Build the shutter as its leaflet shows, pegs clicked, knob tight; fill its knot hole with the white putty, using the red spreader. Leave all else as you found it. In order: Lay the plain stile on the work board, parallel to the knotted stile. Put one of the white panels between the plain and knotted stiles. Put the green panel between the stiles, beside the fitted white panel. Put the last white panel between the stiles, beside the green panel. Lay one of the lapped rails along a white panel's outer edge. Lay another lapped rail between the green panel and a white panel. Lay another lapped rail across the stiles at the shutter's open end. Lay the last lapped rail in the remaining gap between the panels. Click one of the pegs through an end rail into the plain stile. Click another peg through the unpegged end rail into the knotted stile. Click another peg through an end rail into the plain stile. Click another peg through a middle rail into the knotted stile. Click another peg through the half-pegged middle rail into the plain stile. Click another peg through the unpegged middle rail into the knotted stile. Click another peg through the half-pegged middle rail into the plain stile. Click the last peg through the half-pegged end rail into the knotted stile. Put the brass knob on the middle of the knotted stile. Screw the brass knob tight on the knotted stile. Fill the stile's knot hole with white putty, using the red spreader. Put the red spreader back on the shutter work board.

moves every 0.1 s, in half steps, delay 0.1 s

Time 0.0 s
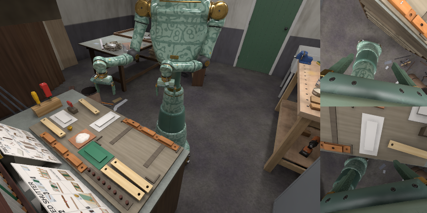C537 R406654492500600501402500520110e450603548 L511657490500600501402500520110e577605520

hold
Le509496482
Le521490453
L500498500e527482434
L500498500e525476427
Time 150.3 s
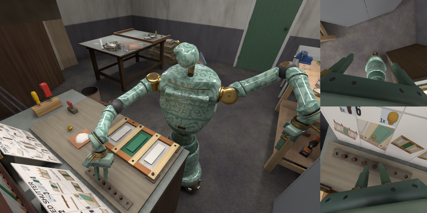C537 R433687351498594465400500507028e434646441 L657655379499600500410499457110e670586450

R499518498502500499500
R499528498
R500536500502500499500
R500532500
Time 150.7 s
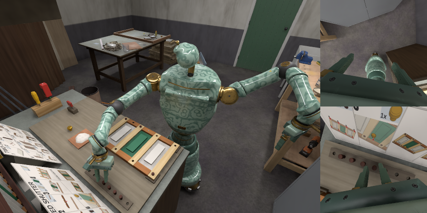C537 R433692350498594466400500507028e435647440 L657655379499600500410499457110e670586450

R500520500
R502510499
hold
hold
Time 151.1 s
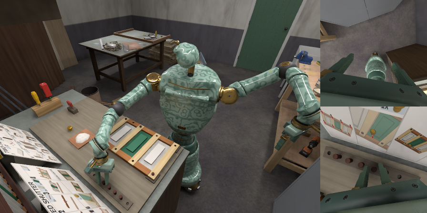C537 R433696350498594467400500507028e436650440 L657655379499600500410499457110e670586450

R499498503500500500478
hold
hold
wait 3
R500486500
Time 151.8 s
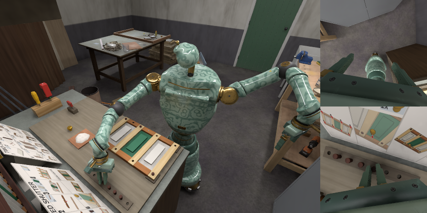C537 R433696350498594467400500507014e436650440 L657655379499600500410499457110e670586450

R501470504
R502456527
R503452556
R504462578
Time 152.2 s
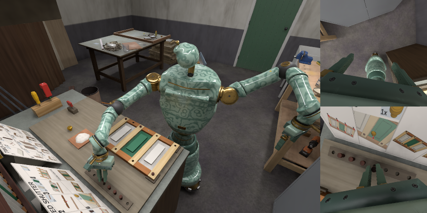C537 R433690352498594467400500507014e434648442 L657655379499600500410499457110e670586450

R505474595e442490582
R506486603
R504492604
R504496604
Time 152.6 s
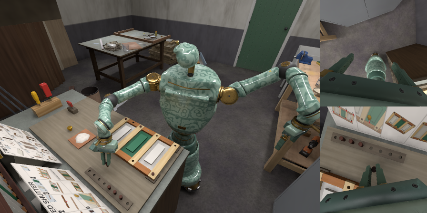C537 R434683371497594466400500507014e422646460 L657655379499600500410499457110e670586450

R506500603499500498500
R507506599
R506512589
R503520556
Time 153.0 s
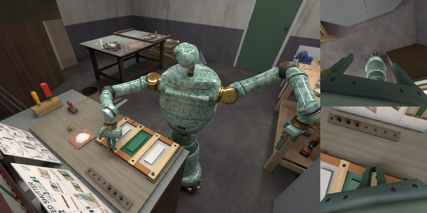C537 R436683396498594465400500507014e414643485 L657655379499600500410499457110e670586450

R502522527
R501516510
hold
hold
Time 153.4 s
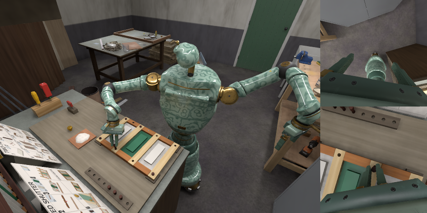C537 R436687401498594465400501507014e414643488 L657655379499600500410499457110e670586450

hold
R500502500
R500506500501498502500
R500508500
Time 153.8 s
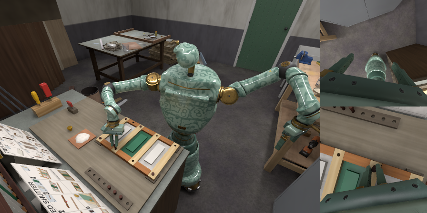C537 R436687401498594466400500507014e414643488 L657655379499600500410499457110e670586450

R500510500
R500510500
R498510501
R498510501
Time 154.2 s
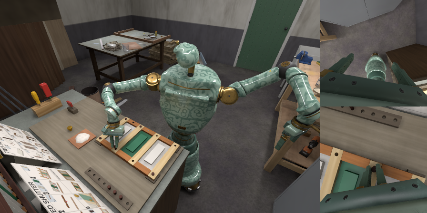C537 R436690401498594466400500506014e414644488 L657655379499600500410499457110e670586450

R500510500
R501510502
R501510502
R500506500
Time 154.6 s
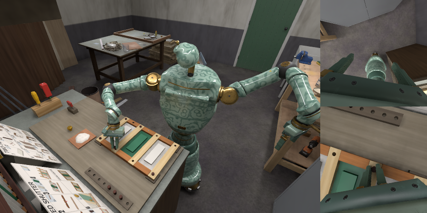C537 R436692401498594466400500506014e414644488 L657655379499600500410499457110e670586450

R500502500
R500502500502500499500
hold
hold
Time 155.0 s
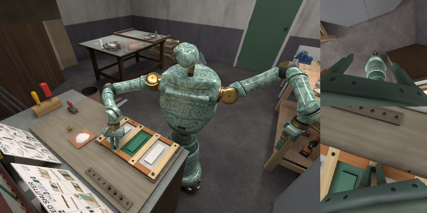C537 R436693401498594466400500506014e414644488 L657655379499600500410499457110e670586450

R501506502
R500510500
R501514502
R499518503
R499520503
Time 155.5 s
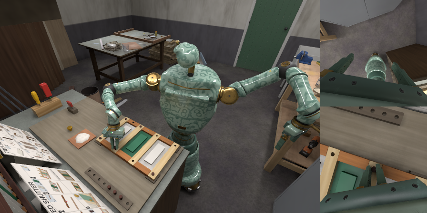C537 R436693401497594466400500506014e414645488 L658655379499600500410499457110e670586450

R498520501
R498516501
hold
R501508502
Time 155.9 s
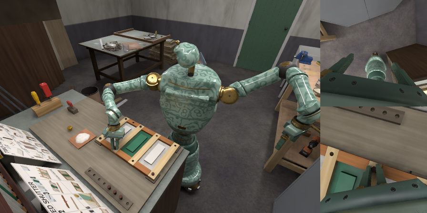C537 R436694401498594465400500506015e414645488 L658655380499600500410499457110e670586450

R501502502
hold
R501500502
hold
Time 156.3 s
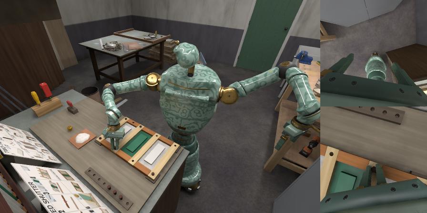C537 R436694401498594466400500506014e414645488 L657655379499600500410499457110e670587450

hold
R501500502500500500514
hold
hold
hold
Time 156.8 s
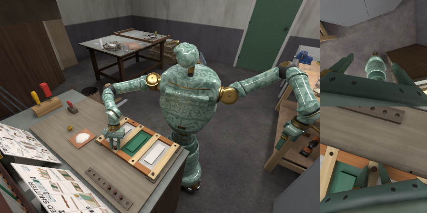C537 R436695401498594466400500506028e414645488 L657655379499600500410499457110e670586450

R500492500
R500476500
R500460487
R504446461
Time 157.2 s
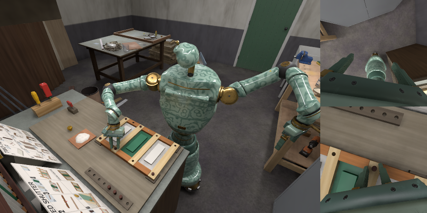C537 R436691401498594466400500506028e414644488 L657655379499600500410499457110e670586450

R508450432
R510468406
R510486396
R512494393
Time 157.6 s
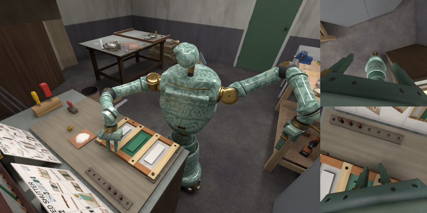C537 R437683384498594467400500506028e417645473 L657655379499600500410499457110e670586450

R512498393
R511504391
R510508394
R510512400
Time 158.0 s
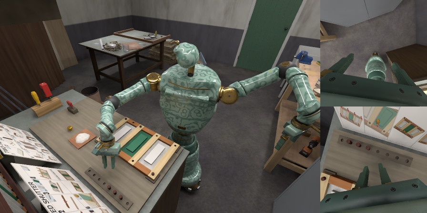C537 R440683357499594467400500506028e430646445 L657655379499600500410499457110e670586450

R508516420
R504520448
R501518477
R499508492
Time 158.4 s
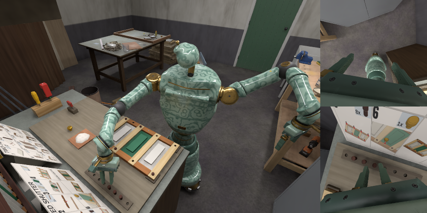C537 R441687345498594467400500506028e440645435 L657655379499600500410499457110e670586450

hold
hold
hold
R499508503
R498516501500502500500
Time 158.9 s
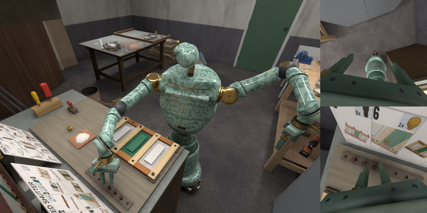C537 R441687345498594466400500506028e441645435 L657655379499600500410499457110e670586450

R500526500
R500534500
R500528500
R500518500
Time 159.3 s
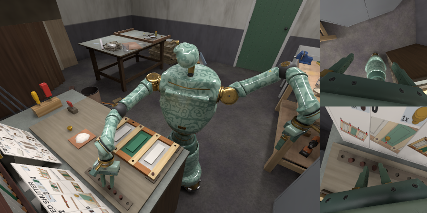C537 R441693345498594467400500507028e441648435 L657655379499600500410499457110e670586450

R500508500
hold
hold
R501498502500500500478
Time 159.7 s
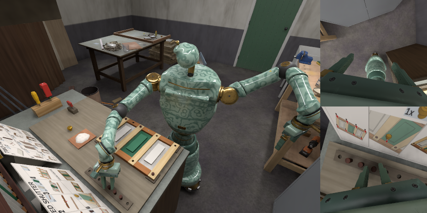C537 R441696344498594466400500507028e442649435 L657655379499600500410499457110e670586450

hold
hold
R500500500
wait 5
R500502500
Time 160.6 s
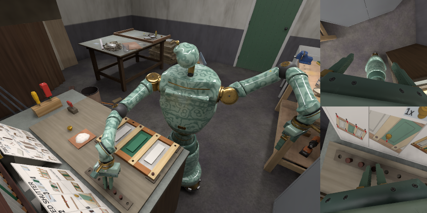C537 R441696344498594466400500507014e442649435 L657655379499600500410499457110e670586450

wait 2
R500486500
R504470505499498498500
R521456531499488498500
R541454560500476500500
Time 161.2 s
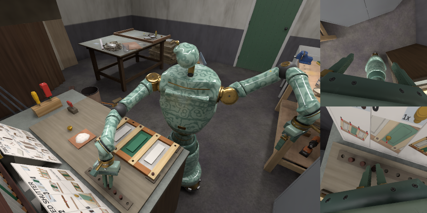C537 R443690347499594466400500503014e439648437 L657655379499600500410499457110e670586450

R556466583502456499500e447500557
R567478596502438499500
R568490600502432499500
R569494602502430499500
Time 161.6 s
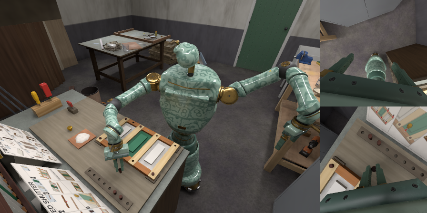C537 R455684364510594467405499469014e430648447 L657655379499600500410499457110e670586450

R569496602502428499500
R569498602502428499500
R569498602502430499500
R567498602502430499500
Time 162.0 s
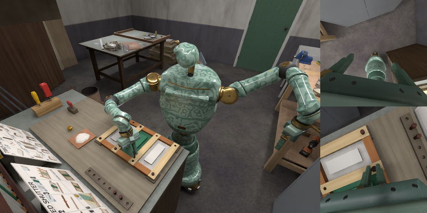C537 R472683388526594478439499421014e423650461 L657655379499600500410499457110e670586450

R567498604502428499500
R567498604502428499500
R565500605502428499500
R565502603502432499500e504512499
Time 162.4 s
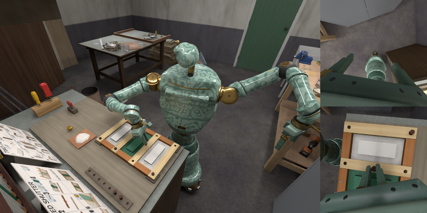C537 R486683410533594494488498401014e421651465 L657655379499600500410499457110e670586450

R562508600502444499500e507516496
R554514588502462499500e508518498
R536518560502478499500e506516500
R518520530
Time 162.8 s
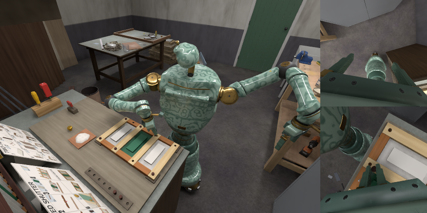C537 R497685427533594504517499401014e422654464 L657655379499600500410499457110e670586450

R508514512
hold
hold
hold
R501502502502500499500
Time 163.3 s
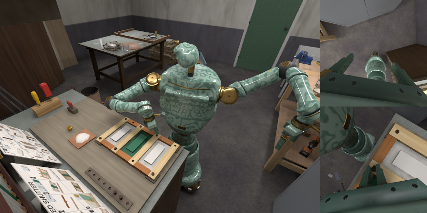C537 R499688429534594506519499402014e422656465 L657655379499600500410499457110e670586450

R503504501501500497500
R503508501501500497500
R501508502
R501508502
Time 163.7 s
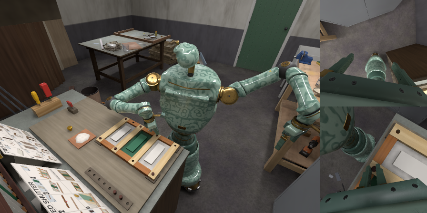C537 R499689430535593507519500402014e423657466 L657655379499600500410499457110e670586450

R500510500
R500512500
R501510502
R501508502
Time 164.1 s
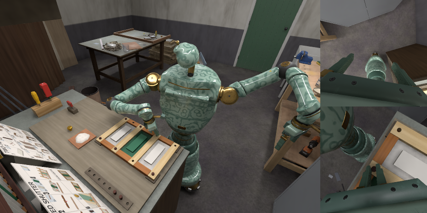C537 R499692430535593507519500402014e423659466 L657655379499600500410499457110e670586450

R500508500
R500506500
hold
R500500500
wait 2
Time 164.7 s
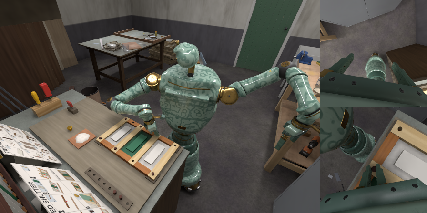C537 R499692430535593507519500402014e423659467 L657655379499600500410499457110e670586450

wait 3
R501504502
R501508502499500498500
R501514502
R498520501
R498520501
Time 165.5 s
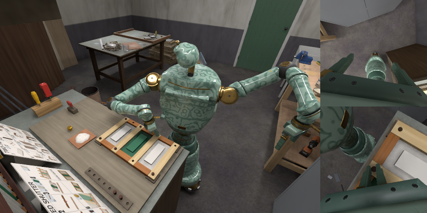C537 R499693430536593507519500402015e423660468 L658655379499600500410499457110e670586450

R498520501
hold
hold
R497506499
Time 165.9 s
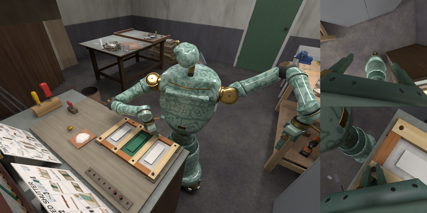C537 R499695430536593507519500402014e423661469 L658655379499600500410499457110e670586450

R497500499499498503500
R497498499
R499498498498500501500
hold
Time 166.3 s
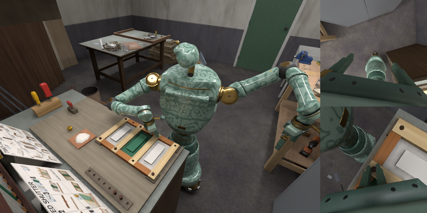C537 R499695430536593507519500402014e423661468 L657655379499600500410499457110e670587450

hold
R499498498500500500510
hold
R500498500
R501490502
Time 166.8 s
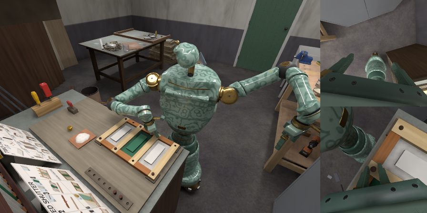C537 R499694429536593507519500402024e423660468 L657655379499600500410499457110e670586450

R503480503
R505476503
R504478501
R503488501
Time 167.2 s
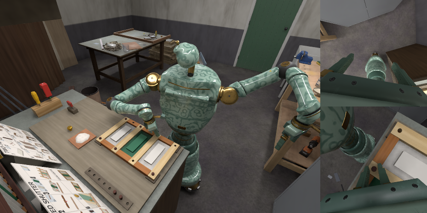C537 R500691430536593506519499402024e423658466 L657655379499600500410499457110e670586450

hold
hold
R500500500500500500482
hold
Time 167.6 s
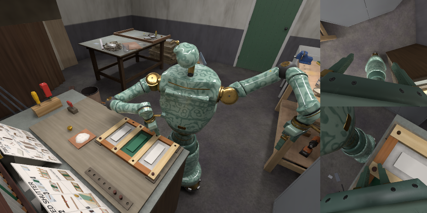C537 R500689430536593507519499402024e423657466 L657655379499600500410499457110e670586450

hold
hold
hold
R501506502
R501514502
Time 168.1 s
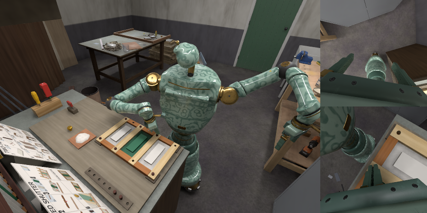C537 R500689430536593506519499402003e423657465 L657655379499600500410499457110e670586450

R498518501
R498518501
R501520502
R501524502
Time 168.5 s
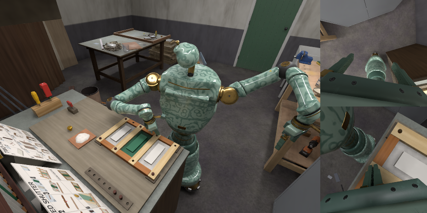C537 R500692430536593506519499402003e423659467 L658655379499600500410499457110e670586450

hold
R501520502
hold
hold
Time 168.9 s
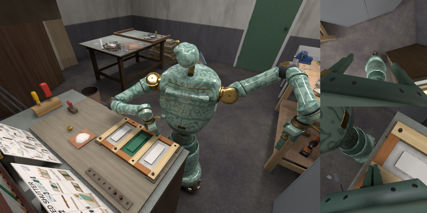C537 R500693430536593506519499402003e423659467 L658655379499600500410499457110e670586450

hold
R503504503
R501488497
R491460478500508500500
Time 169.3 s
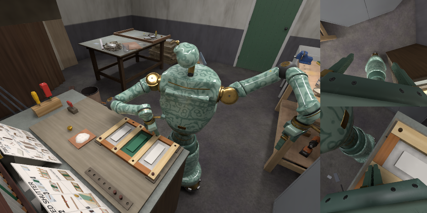C537 R500692430536593506519499402003e423659466 L657655379499600500410499457110e670587450

R476440453500518500505
R464454428500538500500e494470489
R455476407500558500508e498486494
R449488401500568500500e500490494
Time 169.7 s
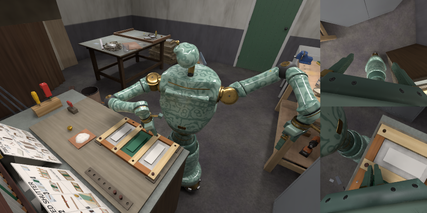C537 R495683420536593501504499400006e422653464 L658655379499600500410499457110e670586450

R450494403500570500505e501492491
R452496404498572501500e506494486
R450498403498572501505e510496478
R450500403498572501500
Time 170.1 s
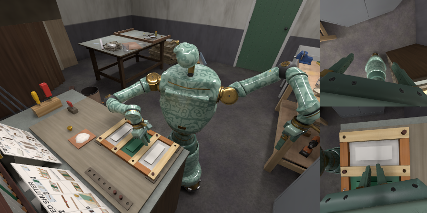C537 R484682399532593484454500411016e422651461 L657655379499600500410499457110e670586450

R448502405498570501506
R449500407500570500500
R449500407500570500500
R449500407499570503500
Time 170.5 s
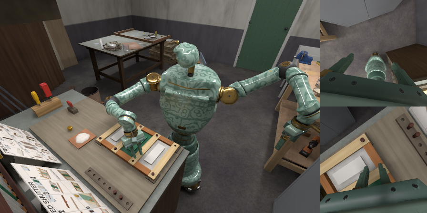C537 R472682378519594471415501448027e426649454 L657655379499600500410499457110e670586450

R447502408499570503500
R448502410498570501500
R448504410498568501500
R448508410498558501500
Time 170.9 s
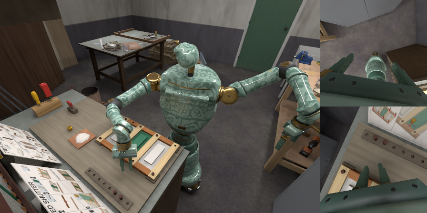C537 R459683355499594466400501505027e436644439 L657655379499600500410499457110e670586450

R454512416498544501500
R466516440499526503500
R481516468
R491510486
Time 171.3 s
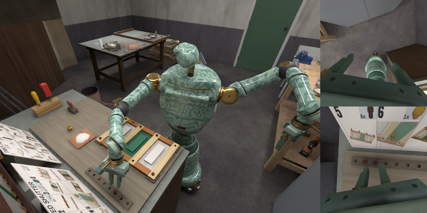C537 R450686341490594468405501531027e446642430 L657655379499600500410499457110e670586450

R499504496
hold
hold
R500506500500502500500
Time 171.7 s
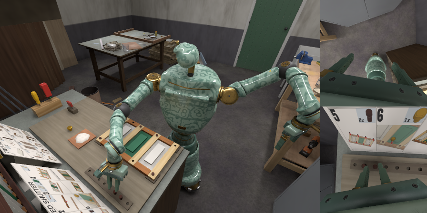C537 R449687339490594468405500531027e448643428 L657655379499600500410499457110e670586450

R498516501
R498528501
R498534501502500499500
R500530500
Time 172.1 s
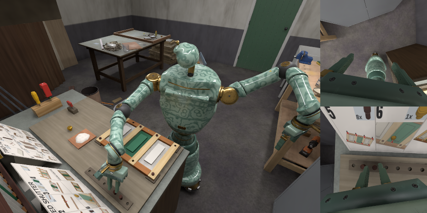C537 R449692339489594468405500532027e449645428 L657655379499600500410499457110e670586450

R500520500
R503510501
R501502502
hold
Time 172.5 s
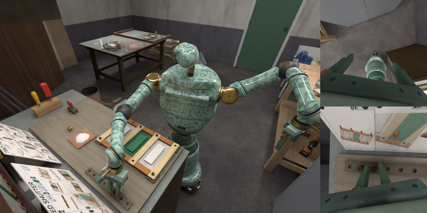C537 R449696339490594469405500532027e450646428 L657655379499600500410499457110e670586450

R500498500500500500479
hold
hold
hold
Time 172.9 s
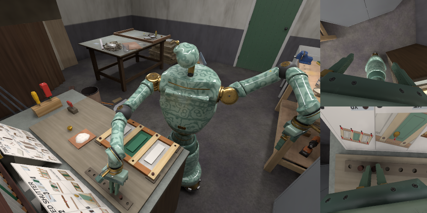C537 R449696339490594469405500532015e450646428 L657655379499600500410499457110e670586450

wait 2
R501488502
R501474504
R506460519
R513450540
